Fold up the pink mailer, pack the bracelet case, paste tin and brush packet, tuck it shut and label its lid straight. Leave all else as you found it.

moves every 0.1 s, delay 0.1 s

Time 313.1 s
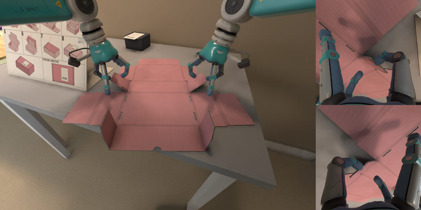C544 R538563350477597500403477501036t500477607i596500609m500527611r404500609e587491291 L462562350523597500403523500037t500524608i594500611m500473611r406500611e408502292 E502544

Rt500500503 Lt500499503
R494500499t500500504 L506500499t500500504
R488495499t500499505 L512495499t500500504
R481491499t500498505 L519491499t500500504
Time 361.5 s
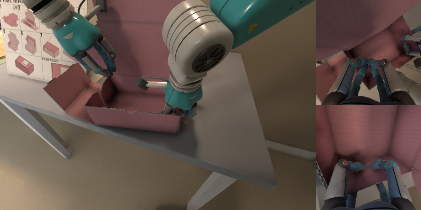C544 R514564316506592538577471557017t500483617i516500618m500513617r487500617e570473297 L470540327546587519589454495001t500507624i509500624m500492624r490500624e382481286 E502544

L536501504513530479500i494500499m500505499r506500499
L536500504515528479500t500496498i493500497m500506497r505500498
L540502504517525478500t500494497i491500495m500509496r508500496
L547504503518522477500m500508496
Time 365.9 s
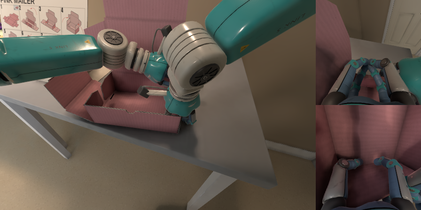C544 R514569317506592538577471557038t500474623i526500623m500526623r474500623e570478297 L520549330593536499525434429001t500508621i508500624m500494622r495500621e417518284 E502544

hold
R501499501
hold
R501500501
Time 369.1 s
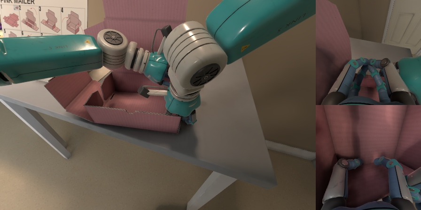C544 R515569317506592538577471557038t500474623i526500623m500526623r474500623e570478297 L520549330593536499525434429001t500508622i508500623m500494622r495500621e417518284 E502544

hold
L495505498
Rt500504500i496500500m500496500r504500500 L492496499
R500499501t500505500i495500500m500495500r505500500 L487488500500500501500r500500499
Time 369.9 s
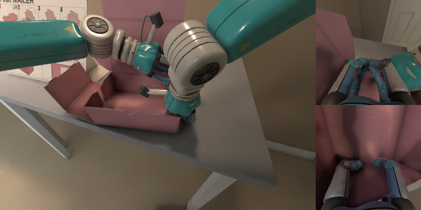C544 R515569317506592538577472557027t500480623i521500623m500520623r480500623e570477296 L510542330591541500529436429001t500507622i508500623m500493622r492500621e403511285 E502544

R500501499t500505500i495500500m500495500r505500500 L456489499501499508500t500512501i510500501m500488502r489500502
R500502499t500505500i495500500m500495500r505500500 L451487498501499511500t500520501i520500500m500479501r481500501
R500502499t500503500i495500500m500495500r505500500 L444485498502499513500t500524501i526500500m500474500r477500501
Rt500499500i495500500m500499500r501500500 L441484499502499514500t500525500i528500500m500472500r474500500
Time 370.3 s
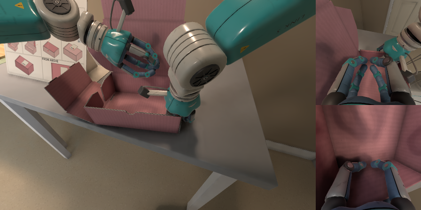C544 R515570317506592538577472557017t500486623i515500623m500516624r485500623e569478296 L489538329584554502539442428027t500522623i519500624m500481624r480500623e386499282 E502544

Ri495500500 L441485498502499514500t500525500i528500500m500472500r473500500
Rt500504498i496500498m500494497r506500497 L441485498502499514500t500518500
Rt500510496i489500493m500485493r514500493 L441485498502499514500t500510500m500489499e470465483
Rt500515493i481500488m500478488r521500488 L441487499502499514500t500503500i504500499
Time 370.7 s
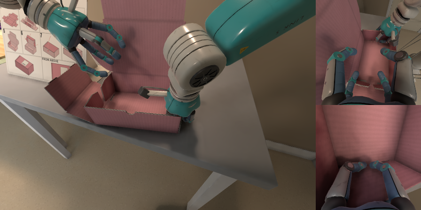C544 R515570317506592538577472557015t500486623i513500624m500515623r486500623e570478296 L463532329571570506551454427083t500549623i548500624m500452624r453500623e372485275 E502544

R500500499t500514492i479500487m500478487r522500487 L441490500503500513500r499500500
L441495502504502513500
Ri481500488r520500488 L440501505504504512500t500499500m500501500
L442505507504504511500
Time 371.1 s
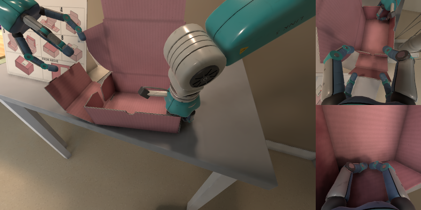C544 R515570317506593537577472557011t500488622i511500622m500513623r488500623e570478296 L438530329556582509558469424087t500550623i550500623m500450623r450500623e363476267 E502544

L446510506504504510500t500499500i499500500r501500500
L460523504503504505500t500499500m500501500
L476536503502504499500
L493545500500503494500
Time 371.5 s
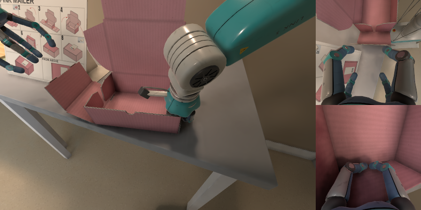C544 R515570317506593537577472557011t500488622i511500622m500513623r488500623e570478296 L417538332548587510556479420085t500549623i549500623m500451623r451500623e361478263 E502544

L504547498499502491500
L507540498499501491500
L506530498499500493500
L504515499
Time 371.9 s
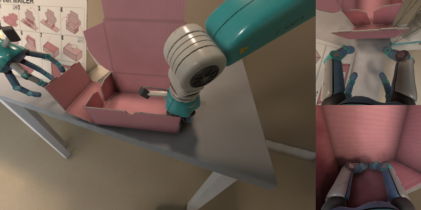C544 R515570317506593537577472557011t500488622i511500622m500513623r488500623e570478296 L418556332558581508550471419085t500549623i549500623m500451623r451500623e364491263 E502544

L502504499500500499500
hold
hold
L497486500501500503500t500497500i496500500m500504500r505500500e496487500
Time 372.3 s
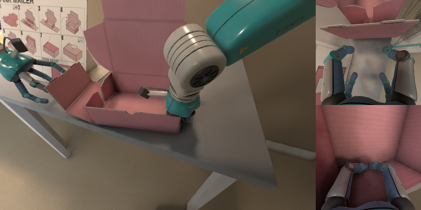C544 R515570317506593537577472557011t500488622i511500622m500513623r488500623e570478296 L419559332560579508550470419085t500549623i549500623m500451623r451500623e365492263 E502544

L495472501501499505500t500496500i495500500m500505500e493476501
L496460501501499507500t500496500i495500500r506500500
Rt500512493i484500490m501481489r518500489 L500457500501499509500t500496500i495500500m500505500r505500500
Rt500514492i482500489m501479487r520500488 L507455500502499511500t500495500i495500500m500505500r505500500
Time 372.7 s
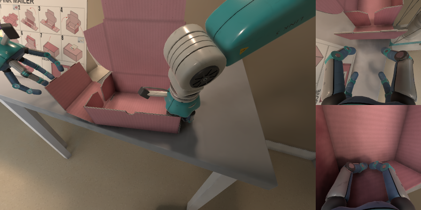C544 R515570317506593537577472557011t500488622i511500622m500513623r488500623e570478296 L418547332553584509553476419077t500545623i544500623m500455623r456500623e362480263 E502544

Rm501479487 L516458498502499511500t500495500i495500500m500505500r505500500
Rm501479487 L527467496502499509500t500495500i495500500m500505500r505500500
Rm501479487 L536478495503499507500t500495500i495500500m500505500r505500500
Rm501479487 L542489494503499504500t500495500i495500500m500505500r505500500
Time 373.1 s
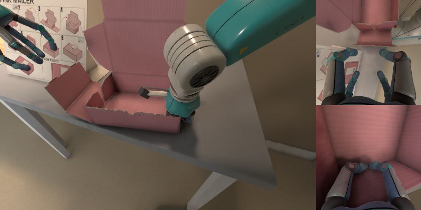C544 R515570317506593537577472557011t500488622i511500622m500513623r488500623e570478296 L426532331540591513557486419065t500539623i539500623m500460623r461500623e363472267 E502544

Rm501479487 L545497493503499502500t500495500i495500500m500505500r504500500
Rm501479487 L545501493504498502500t500495500i495500500m500505500r505500500
Rm501479487 L545501493505498502500t500495500i495500500m500506500r504500500
Rm502479487 L544501493504499502500t500495500i495500500m500506500r504500500
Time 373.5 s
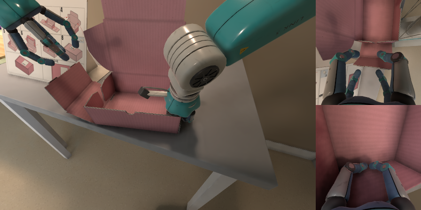C544 R515570317506593537577472557011t500488622i511500622m500513623r488500623e570478296 L445531329536592519559493420054t500533623i534500623m500466623r466500623e370475276 E502544

Rm502479487 L541500493504499501500t500495500i495500500m500506500r504500500
Rm502479487 L526500495t500495500i495500500m500506500r504500500
Rm502479487 L509499498501500500500t500495500i495500500m500506500r504500500
Rm502479487 Lt500495500i495500500m500506500r504500500
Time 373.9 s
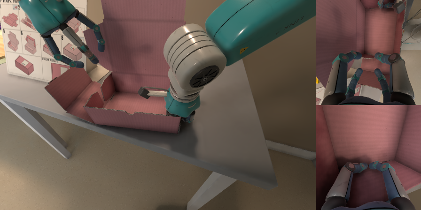C544 R514570317506593537577472557011t500488622i511500622m500513623r488500623e569478296 L458531327534591523560498420041t500527623i528500623m500473623r471500623e376477282 E502544

Rm502479487 Lt500495500i495500500m500506500r504500500
Rm502479487 L500499499t500495500i495500500m500506500r504500500
Ri483501490m502479487 L502500499499500499500t500495500i495500500m500506500r504500501
Ri483501490m502479487r520501488 L513502501497499493500t500495500i495500500m500506500r504500501
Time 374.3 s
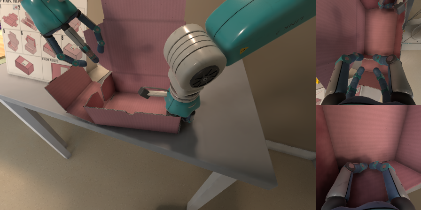C544 R515570317506593537577472557011t500488622i511500622m500513623r488500623e570478296 L459531327534591523560498420029t500521623i523500623m500479624r475500623e376477282 E502544

Ri483501490m502479487r520501488 L526505503495499485500t500495500i495500500m500506500r505500500
Ri483501490m502479487r520501488 L537508504493499478500t500495500i495500500m500506500r506500500
Ri483501490m502479487r520501488 L544511504491498474500t500495500i495500500m500506500r506500500
Ri483501490m502479487r520501488 L548511505489498472500t500495500i495500500m500506500r506500500
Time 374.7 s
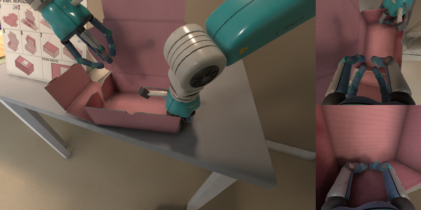C544 R515570317506593537577472557011t500488622i511500622m500513623r488500623e570478296 L471534328555582516558476422016t500515623i517500623m500486624r480500624e381488283 E502544

Ri483501490m502479487r520501488 L549512505489499472500t500495500i494500500m500507500r506500500
Ri483501490m502479487r520501488 L551512504490500474500t500495500i494500500m500507500r506500500
Ri483501490m502479487r520501488 L555513502492501476500t500495500i494500500m500507499r506500500
Ri483501490m502479487r520501488 L557512500495502481500t500495500i494500500m500506499r506500500
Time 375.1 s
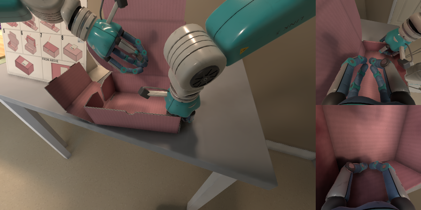C544 R515570317506593537577472557011t500488622i511500622m500513623r488500623e570478296 L494539331583555505542443429003t500509623i511500624m500492624r487500624e395507283 E502544

Ri483501490m503479487 L557512498498503487500t500494499i494500499r507500499
Ri483501490m503479487r520501487 L551510498501503491500i493500499r507500499
Rm503479487r520501488 L541511497501502494500r508500499
Ri483501491m503479487r520501488 L526513497501501496500t500495498i491500496m500508496r508500496
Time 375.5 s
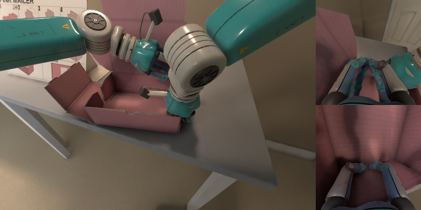C544 R514570316506593537577472557011t500488622i511500622m500513623r488500622e570478296 L517544331592539500528435430000t500506624i509500625m500494625r491500625e415517283 E502544

Ri483501491m503479487r520501488 L512515498501501498500t500494497i491500495m500509495r508500495
Rm503479487r520501488 L503514499i491500495r508500495
Ri483501490m503479487r520501488 L500510499i491500495
Ri483501490m503479487r520501488 L500510499
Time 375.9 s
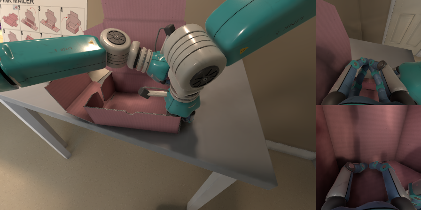C544 R515570317506592538577472557011t500488622i512500623m500513623r488500623e570478297 L522549331593536500525434429000t500506624i508500625m500495624r493500624e420520282 E502544

Rt501514491i483501490m503479487r520501488
Rt501514491i483501490m503479487r520501488 Lr506500496
Rt501515491i483501490m503479487r520501488 Lt500495497m500508496
Rt501513492i486501492m503481488r518501489
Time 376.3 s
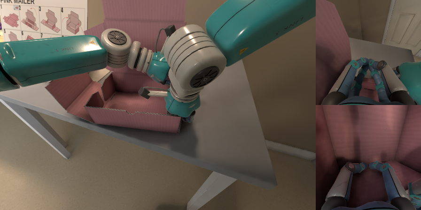C544 R515571317506592538577472557011t500488622i512500623m500513623r488500622e570478297 L522549331593537499526434430000t500506624i508500625m500494625r493500624e420519283 E502544

Rt501511494i489501494m503483491r515501492 L499511499m500507496r505500496
Rt501510495i491501495m503485492r513501493 L499514499t500495497
Rt501509495i492501496m503487493r511501494 Li492500495
Rt500507496i494501497m502490495r508501496
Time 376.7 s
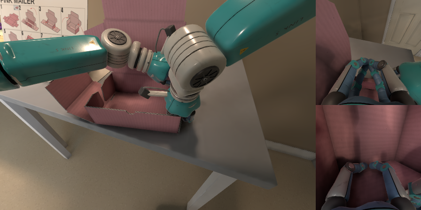C544 R515571317506592538577472557012t500488623i512500623m500513623r488500623e570479297 L522549331593537499526434430000t500506624i508500625m500494624r494500624e420519283 E502544

Rt500503499i498500499m501497499r503500499 Lt500496497i492500496r504500496
Rt500499500i501500500m500501500r499500500 Li492500496m500506496
Rt500499500i501500500m500501500r498500500 Lr503500496
hold
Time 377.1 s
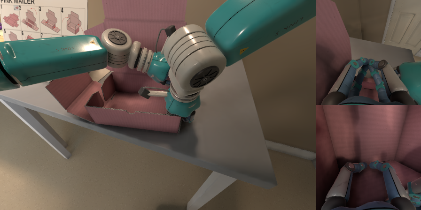C544 R515570317506592538577472557015t500487623i514500624m500515624r486500623e570478297 L522549331593537499526434430000t500506623i508500624m500494624r494500623e420519283 E502544

hold
hold
Rt500500499r501500499 Lt500496497m500505496r502500497
Ri500500499 Lt500497497
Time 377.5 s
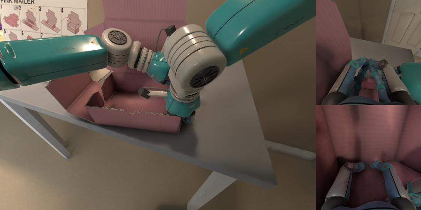C544 R515570317506592538577472557016t500486623i514500624m500515624r485500623e570478297 L522549331593537499526434430000t500506623i508500624m500494624r494500623e420519283 E502544

Rm500499499 Lt500497498
Lt500497498
Rr501500500 Lr501500498
Ri499500500m500499499 Li493500496m500504497
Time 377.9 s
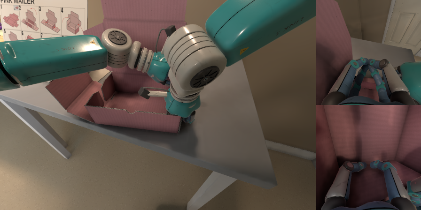C544 R515570317506592538577472557017t500485622i515500623m500516623r485500622e570478297 L522549331593537499526434429000t500507622i508500624m500494623r494500622e420519283 E502544

Lt500497498
hold
Rm500498499r502500500 Lr500500498
Lm500503498
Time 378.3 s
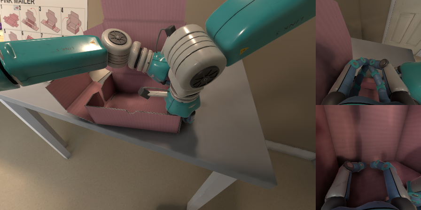C544 R515570317506592538577472557017t500485622i514500623m500516623r485500623e570478297 L522549331593537499526434429000t500507622i508500624m500494622r494500622e420519283 E502544

Rt500501500 Lt500498498
L499514498
Rr502500499
hold
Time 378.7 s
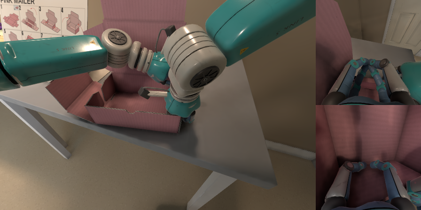C544 R515570317506592538577472557017t500485623i514500623m500516623r486500623e570478297 L522549331593537499526434429000t500507622i508500624m500494623r494500622e420519283 E502544

hold
Rt500502500i499500500 L499509499t500498499
Rt500502499m500497499 L499504499
L499499499i494500497
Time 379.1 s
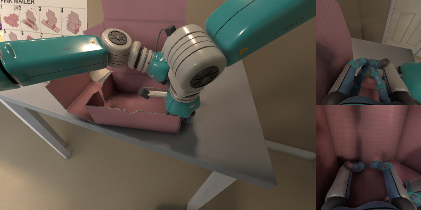C544 R515570317506592538577472557017t500486623i514500623m500516623r486500623e570478297 L522549331593537499526434429000t500507622i508500624m500493623r493500622e420519283 E502544

Rm500497500r501500499 L499495498
Ri499500499r501500498 L499495498
hold
hold
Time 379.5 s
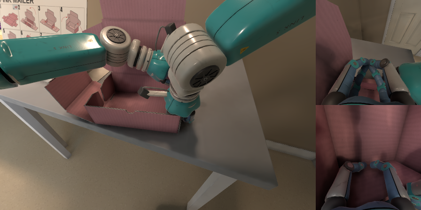C544 R514570316506593538577472557016t500486623i514500623m500515623r486500622e570478296 L522548330593537500526434429000t500507622i508500624m500493622r491500622e419519283 E502544

Rm500498499 L500498499t500505501i498500500m500496501r495500501
L499497499t500503501i497500500m500498501r497500501
Ri498500500r502500500 L493490500r497500501
Ri496500499m500495498r501500500 L485483501500500501500t500501500i497500499m500499500
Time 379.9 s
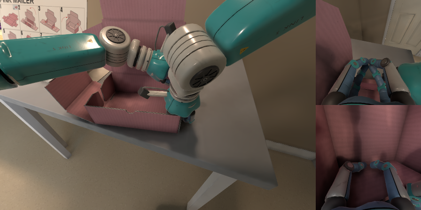C544 R514570316506592538577472557016t500485623i514500623m500515623r486500622e570478296 L521547330593536500525434429006t500510622i507500624m500491623r488500622e417519283 E502544

Rt500507497i489500494m500488494r508500496 L473482501500500504500t500499500m500501500r500500501
Rt500512493i482500489m500481489r516500491 L463485500501499507500m500501500r501500501
Rt500514493i480500488m500479488r518500490 L455487500501499508500t500502500i496500498m500499499r500500499
Rt500508496i487500493m500486493r510500495 L451487499501499509500t500500499i493500496m500502497r503500497
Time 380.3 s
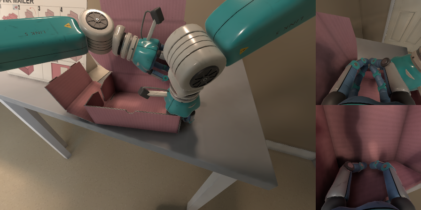C544 R515570317506593537577472557012t500487622i512500622m500513622r488500621e570478296 L509541331590543501531437429006t500510623i507500624m500490624r488500624e403512284 E502544

R500500499m500487493 L446486499501499511500t500509501i505500500m500491500r494500500
R500501499t500509495m500486492r510500494 L443485498502499513500t500524502i528500502m500471502r475500502
R500502499i486500492 L441485498502499514500t500533501i540500501m500464502r463500502
R500503499t500510495i484500491m500484491r512500493 L441485497502499514500t500531499i535500500m500465500r468500500
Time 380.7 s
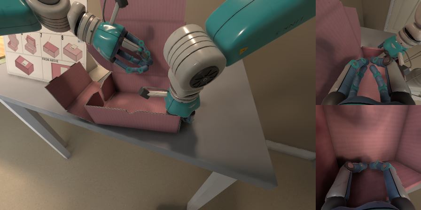C544 R515571317506593538577472557012t500487622i512500622m500513622r488500621e570478296 L485536330581558504542445428035t500525624i517500625m500476624r477500624e384500281 E502544

Rt500511494i482500490m500482490r514500492 L442485497502499514500i525500498m500478498e465465487
Rt500512493i482500489m500481489r515500491 L442485498502499514500t500508499m500489498
L441487499502500514500m500497499
L441490500502500513500
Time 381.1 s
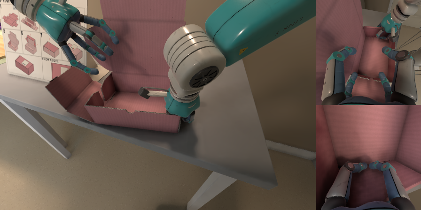C544 R514571317506593537577472557012t500487622i512500622m500513622r488500621e570478296 L459530329567574507554458427086t500549623i547500624m500449623r452500623e370485274 E502544

L440495502503502513500m500501500
L441501505504503512500
L442505507505504511500
L446510506504505510500m500501500
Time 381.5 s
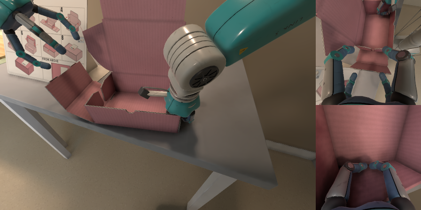C544 R514571317506593537577472557012t500487622i512500622m500513622r488500621e570478296 L433530331553584510558472424086t500549623i549500623m500450623r451500623e363478266 E502544

L460523504503505505500
L477537502501503499500
L493546501500502494500m500501500
L504547499499502491500
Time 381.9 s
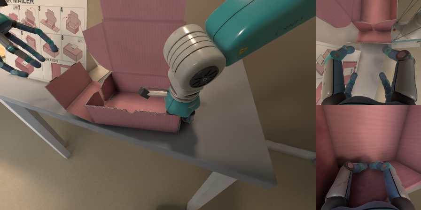C544 R515571317506593537577472557012t500487622i512500622m500513622r488500621e570478297 L418542332550586510555478419085t500549623i549500623m500450623r451500623e362484263 E502544

L508540498499501491500
L506530498500500493500
L503515499500500496500
L501504499
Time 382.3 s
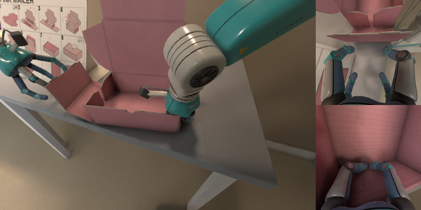C544 R515571317506593537577472557012t500487622i512500622m500513622r488500621e570478296 L421558332560580508550470419085t500549623i549500623m500451623r451500623e365494263 E502544

L501499500
hold
hold
hold
